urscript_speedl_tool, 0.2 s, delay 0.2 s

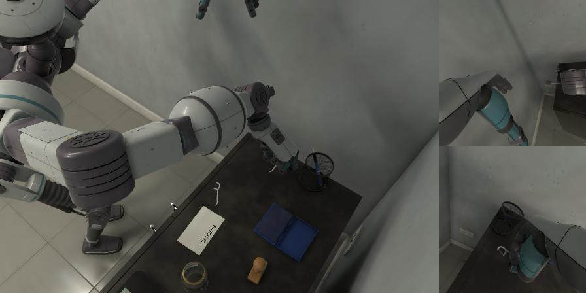R 181 858 568, 0 100 -1, 73 -1 -69, 0, tips 24 47 134, 28 65 135, 9 55 80. L 23 512 843, 0 100 0, -99 0 -13, 119, tips 21 14 152, 30 -130 154, 6 -130 154. Camera 904, 1 80 60, 100 -1 0

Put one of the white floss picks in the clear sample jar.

speedl(in_tool([-0.161, 0.028, -0.048, -0.06, -0.43, -0.10]), a=5) # right
rq_move(255) # right
set_thumb([0.000, 0.000, 0.000]) # right
set_index([0.000, 0.000, 0.000]) # right
set_middle([0.000, 0.000, 0.000]) # right
speedl(in_tool([0.000, 0.000, 0.000, 0.00, 0.00, 0.00]), a=5) # left
rq_move(0) # left
set_thumb([0.000, 0.000, 0.000]) # left
set_index([0.000, 0.000, 0.000]) # left
set_middle([0.000, 0.000, 0.000]) # left
